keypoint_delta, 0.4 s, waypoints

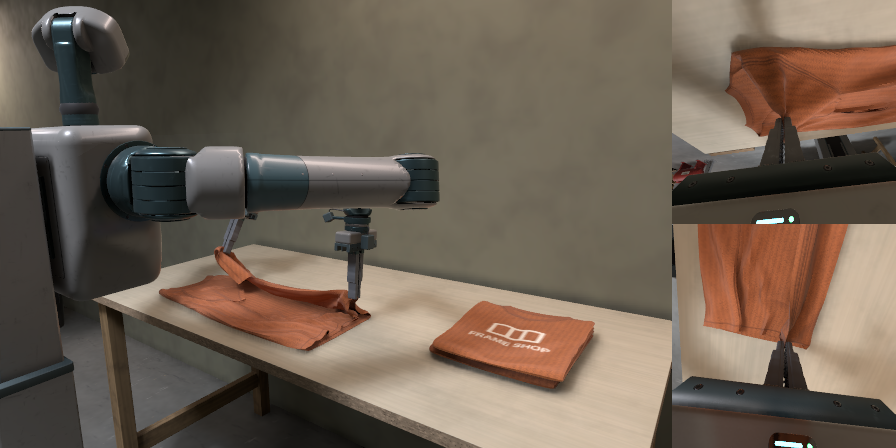R 35 422 1201, -7 99 -9, 58 11 80, 3. L -371 376 1535, -32 86 -39, 77 0 -64, 4. Base. Camera 503, -1 19 98, 100 3 0

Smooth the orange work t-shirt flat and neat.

R494508484497499497503501503 L484515470505500497499500503 B500500500
